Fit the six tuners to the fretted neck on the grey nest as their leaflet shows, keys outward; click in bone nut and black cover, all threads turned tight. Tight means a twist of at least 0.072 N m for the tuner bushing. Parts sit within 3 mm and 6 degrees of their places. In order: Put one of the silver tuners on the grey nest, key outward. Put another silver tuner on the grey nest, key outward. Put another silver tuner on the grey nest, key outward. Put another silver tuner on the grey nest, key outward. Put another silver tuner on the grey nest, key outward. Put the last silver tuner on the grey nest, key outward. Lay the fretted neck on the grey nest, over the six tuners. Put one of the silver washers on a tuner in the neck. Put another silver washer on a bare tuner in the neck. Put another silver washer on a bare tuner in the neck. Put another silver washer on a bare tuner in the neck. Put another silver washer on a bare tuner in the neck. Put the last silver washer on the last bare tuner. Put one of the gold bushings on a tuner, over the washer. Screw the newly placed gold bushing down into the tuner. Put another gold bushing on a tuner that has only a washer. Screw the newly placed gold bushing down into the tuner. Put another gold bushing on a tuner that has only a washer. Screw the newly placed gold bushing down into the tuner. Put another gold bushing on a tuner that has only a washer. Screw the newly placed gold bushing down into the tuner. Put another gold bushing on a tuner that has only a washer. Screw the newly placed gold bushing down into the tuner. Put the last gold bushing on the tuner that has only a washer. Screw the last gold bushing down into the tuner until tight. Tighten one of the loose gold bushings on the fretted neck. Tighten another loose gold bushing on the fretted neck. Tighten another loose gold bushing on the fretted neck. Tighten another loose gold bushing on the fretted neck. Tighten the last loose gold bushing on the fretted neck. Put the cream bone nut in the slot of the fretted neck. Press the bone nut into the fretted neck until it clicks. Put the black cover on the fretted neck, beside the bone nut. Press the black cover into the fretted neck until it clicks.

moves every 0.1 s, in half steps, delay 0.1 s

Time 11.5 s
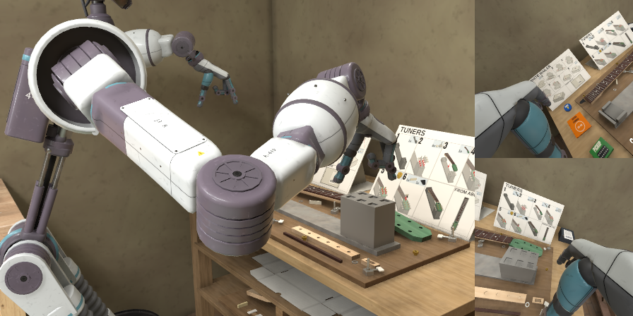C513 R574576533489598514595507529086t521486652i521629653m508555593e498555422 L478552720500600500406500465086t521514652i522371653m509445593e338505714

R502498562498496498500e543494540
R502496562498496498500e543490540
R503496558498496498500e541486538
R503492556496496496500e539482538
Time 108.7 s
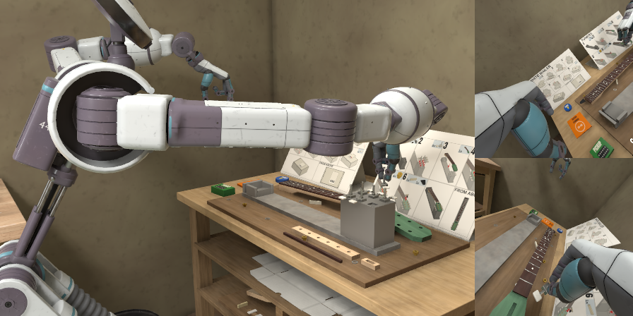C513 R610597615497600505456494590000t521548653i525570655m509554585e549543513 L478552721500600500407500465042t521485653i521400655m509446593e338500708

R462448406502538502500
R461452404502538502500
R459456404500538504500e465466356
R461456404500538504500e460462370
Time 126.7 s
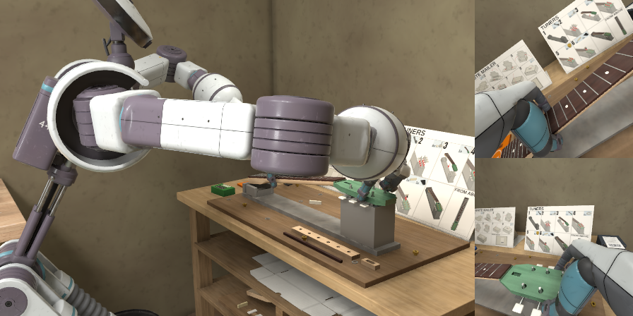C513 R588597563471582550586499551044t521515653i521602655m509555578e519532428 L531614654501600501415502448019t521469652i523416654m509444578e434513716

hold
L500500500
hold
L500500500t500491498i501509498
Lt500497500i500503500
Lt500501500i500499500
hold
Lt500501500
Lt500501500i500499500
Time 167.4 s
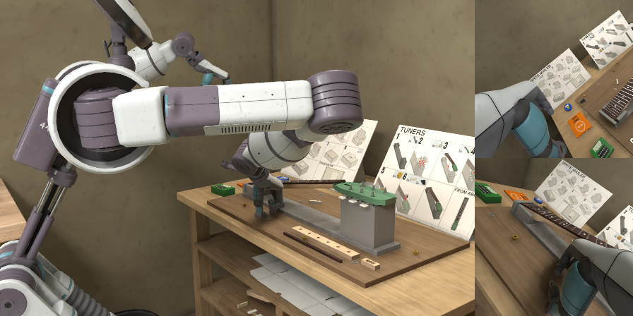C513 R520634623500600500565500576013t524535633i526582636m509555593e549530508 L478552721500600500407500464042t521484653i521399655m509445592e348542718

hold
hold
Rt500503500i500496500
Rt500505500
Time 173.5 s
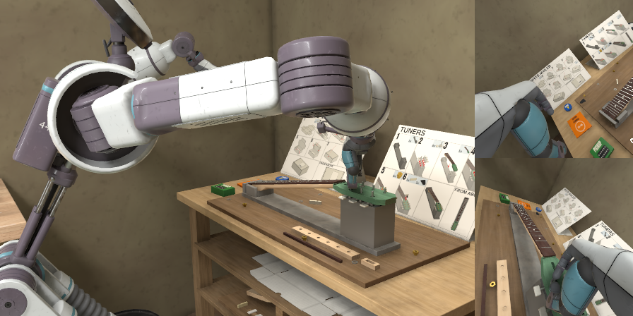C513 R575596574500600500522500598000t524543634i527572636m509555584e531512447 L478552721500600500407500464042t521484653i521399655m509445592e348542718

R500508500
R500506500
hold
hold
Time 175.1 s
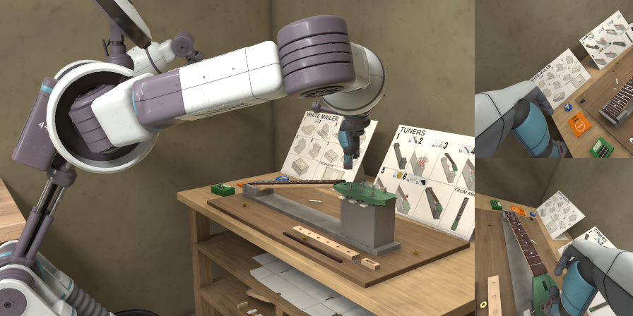C513 R574585585500600500528500596013t524535634i526582635m509554591e533505456 L477552720500600500407500464042t521484653i521399655m509445592e348541718

R497540600500526498500m500500501e530472609
R495540598500526498500e528484611
R497540598500528496500e524490611
R499542600502528496500e522502612
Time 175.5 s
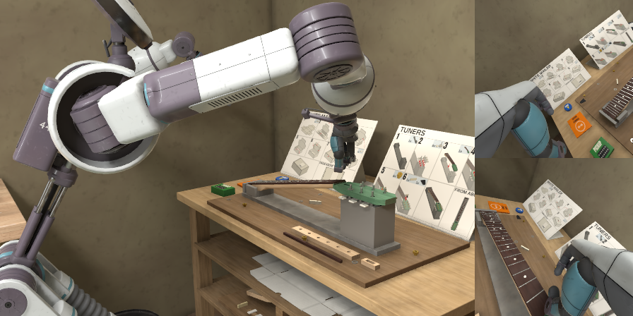C513 R574593606499600499545501589013t524535633i526582636m509554593e540499479 L478552721500600500407500464042t521484653i521399655m509445592e348542718

R499540602502528498500e518512608
R497542600500528498500e516524612
R497542600500528496500e510526611
R497540600502528496500e506532613
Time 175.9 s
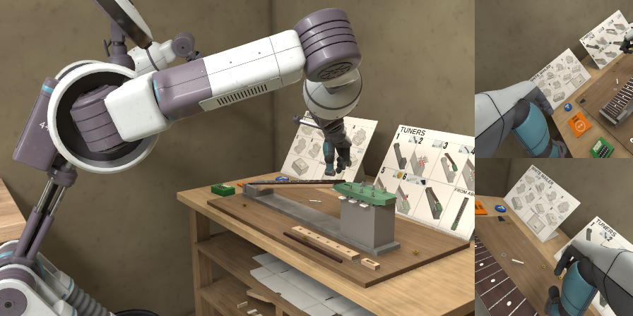C513 R574602628499600499562502578013t524535633i526582636m509554593e544501503 L478552721500600500407500464042t521484653i521399655m509445592e348542718

R497540600502528498500e500534612
R499540602500528498500e496546612
R497544602500528496500e496572606 Le500508500
R497542600500528496500e489574603 Le496498500
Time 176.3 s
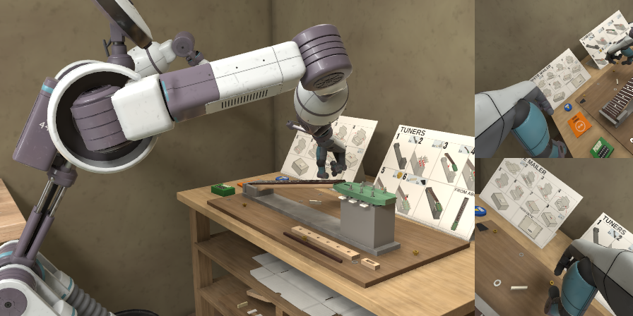C513 R573610649499600500577501564013t524535633i526582636m509554593e545509527 L477552720500600500407500464042t521484653i521399655m509445592e348542718

R499540598500526496500e478560610
R497540596502524498500e468546612
R495542582502522498500
R498536562500518496500
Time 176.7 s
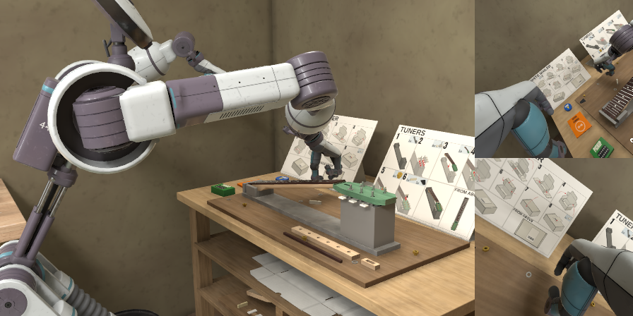C513 R573620670499600499588502548013t524535633i526582636m509554593e541522550 L478552720499600500407500464042t521484653i521399655m509445592e348541718

R499544532500512496500e484552541
R501540512502508498500e497556512
R502526498e502536498
R502508498e502514498
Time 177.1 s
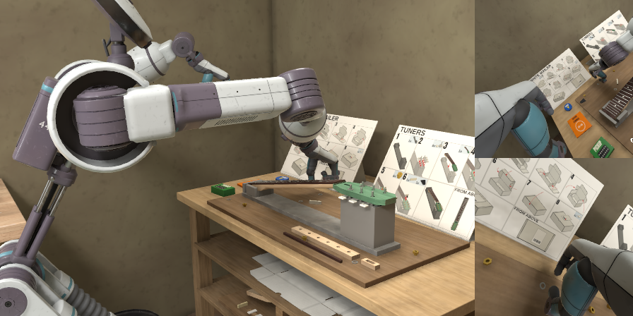C513 R572628679499600500592501539013t524535633i526582636m509554593e537533560 L477552721500600500407500464042t521484653i521399655m509445592e347541718

hold
hold
R495512510e498524504
R490526517e493546509
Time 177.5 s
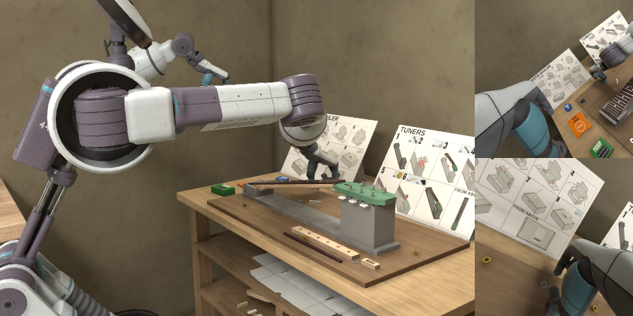C513 R573629678500600500592500539013t524535633i526582636m509554593e537534560 L477552721500600500407500464042t521484653i521399655m509445592e348541718

R489532515e493550507
R493524509e496538504
R496522504e498534500
R498516502e498528498
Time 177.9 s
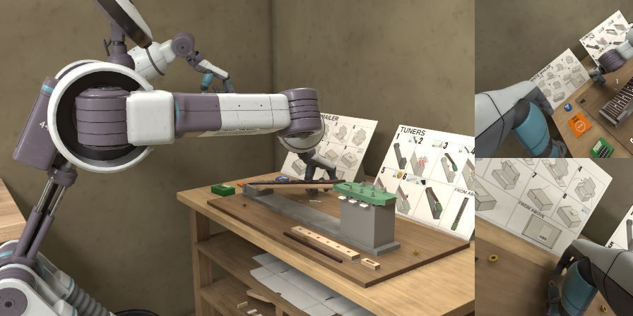C513 R571634681500600500592500538013t524535633i526582636m509554593e536543561 L478552721500600500407500464042t521484653i521399655m509445592e347541718

R500510500e500518498
hold
R498506500
Rt500501500i500499501
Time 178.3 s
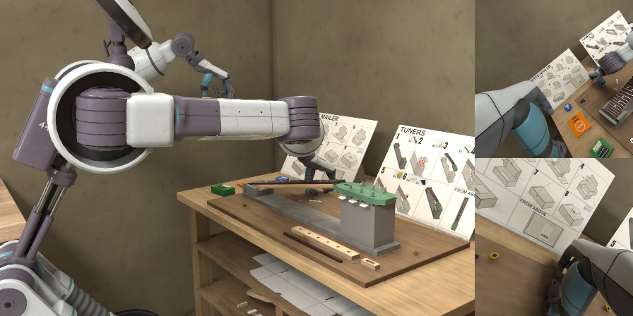C513 R571636681500600500592500539013t524535633i526582635m509554593e536547561 L477552720500600500407500464042t521484653i521399655m509445592e348542718

Rt500505500i500496501
hold
Ri501495500
Ri501495500
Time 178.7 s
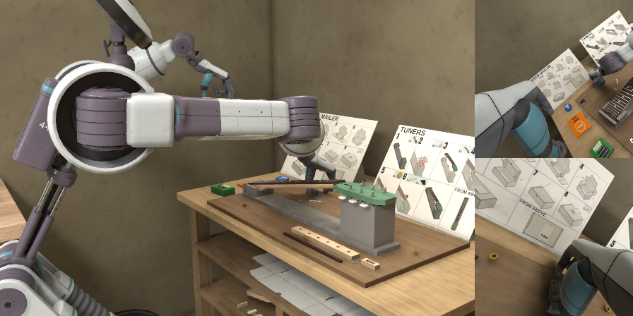C513 R571635681500600501592500538008t524539633i526579635m509554593e536547561 L478552721500600500407500464042t521484653i521399655m509445592e348541718

Rt500501500i501495500
Rt500502500i500496501
Rt500503500i500496501
Rt500504500i500495501
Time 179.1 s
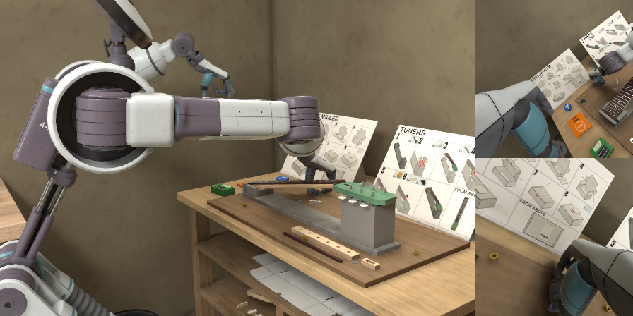C513 R571635681500600501592500538003t524541634i527575635m509554593e536547561 L477552721500600500407500464042t521484653i521399655m509445592e348541718

Rt500504500i501495500
Rt500504500i501495500
Rt500500499i500498499
Rt500502498i500497498m500500497
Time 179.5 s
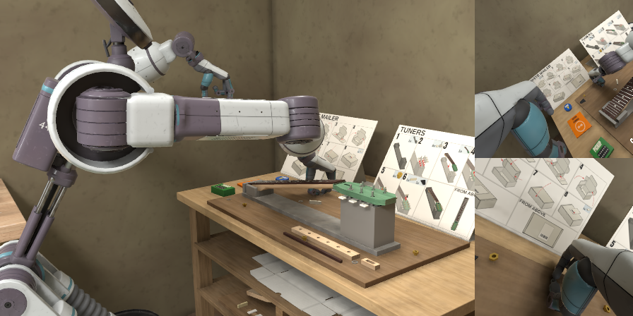C513 R571635681500600501592500538000t524543634i527572636m509554593e536547561 L477552720500600500407500464042t521484653i521399655m509445592e348541718

Ri501496498m500499496
Rt501504498m500500496
Rm500500496
Ri500496499m500500496
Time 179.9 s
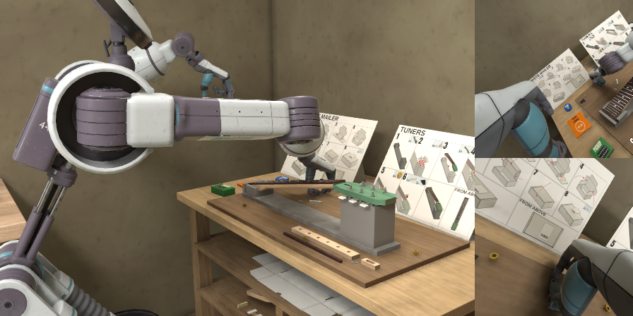C513 R571636681500600500592500538000t524543633i527572635m509554588e536547561 L478552720500600500407500464042t521484653i521399655m509445592e348542718

Rm500500496
hold
R498500500m500500497
R498478500
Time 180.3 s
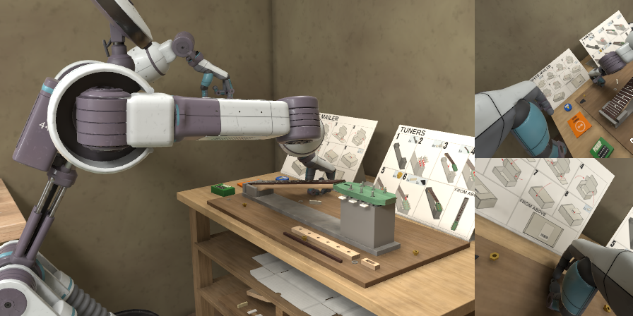C513 R571636681500600500592500538000t524543633i527572635m509554584e536547561 L477552721500600500407500464042t521484653i521399655m509445592e348541718

R498450498m500501498
R503420484t500502499i500497499e516452477
R507412467498502500500m500501501e520438462
R512428437498504500500m500500502e528446438
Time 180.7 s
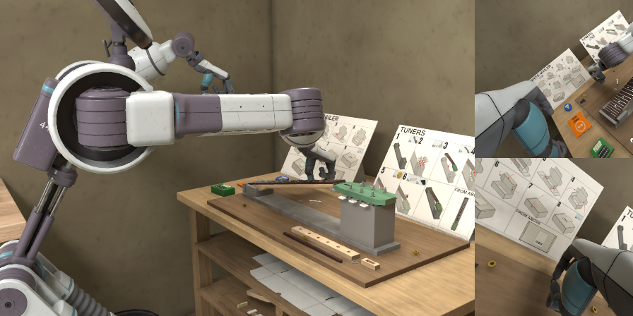C513 R571624679500600500592500538000t524543633i527572636m509555581e538542558 L478552721500600500407500464042t521484653i521399655m509445592e348542718

R514450413500504502500m500500503e534460415
R517466397500506502500e533468403
R520468395500508502500t501503498i501497498e529472404
R520472395498510502500t501504498i501496498m500500499e522472408
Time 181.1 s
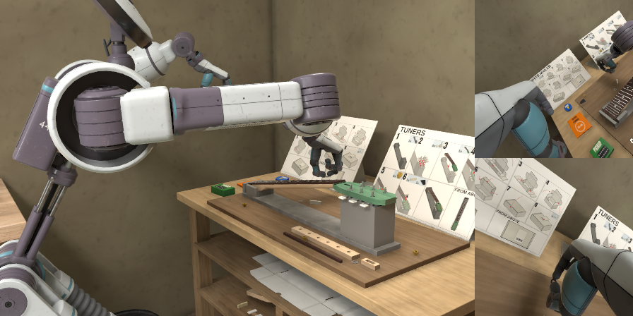C513 R574612661501600501594499535000t524543633i527572636m509555584e544532541 L478552721500600500407500464042t521484653i521399655m509445592e347541717

R518476395498510502500m500500498e518478409
R517466397498510502500m500500497e513472407
R518474393498510502500e509476404
R520468393500510502500e505476406
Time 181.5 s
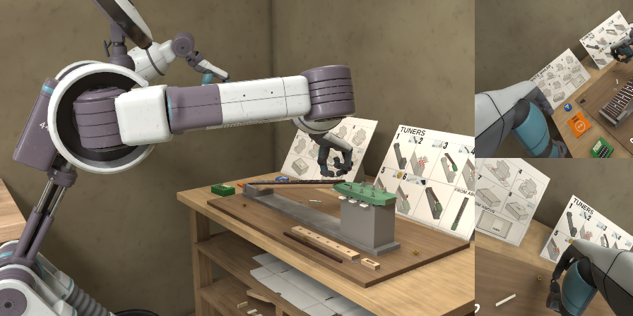C513 R577607639501600500596499528000t524543633i527572636m509555582e548527521 L477552721500600500407500464042t521484653i521399655m509445592e347542718

R518474393498510502500e500476408
R518472395498510502500e496478409
R518470395498510502500e492480409
R518472395498512502500e488482407
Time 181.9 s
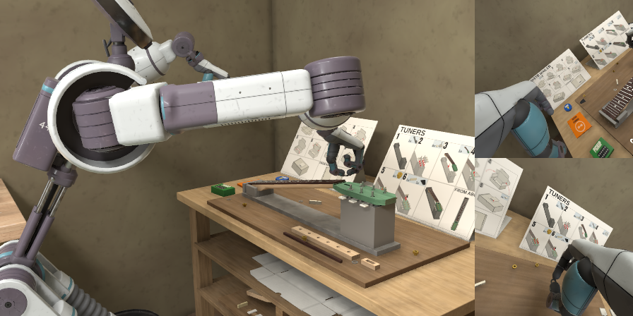C513 R581600617501600500598499521000t524543633i527572636m509555581e548521500 L478552721500600500407500464042t521484653i521399655m509445592e347541718

R518470395500512502500e484484408
R518472395500510502500e480486408
R520472395498510502500e477488405
R520470395498510500500e474488411
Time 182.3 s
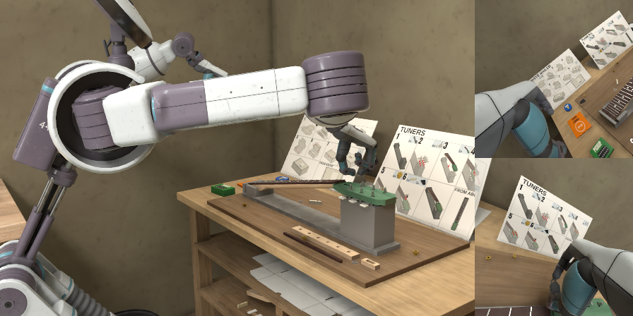C513 R585594594500600501599500513000t524543633i527572636m509555581e545518480 L478552721500600500407500464042t521484653i521399655m509445592e347542718

R517472399498508500500e470490415
R514484413498508502500e473496427
R512494431e477500444
R506518460498504502500t500504499e491510471
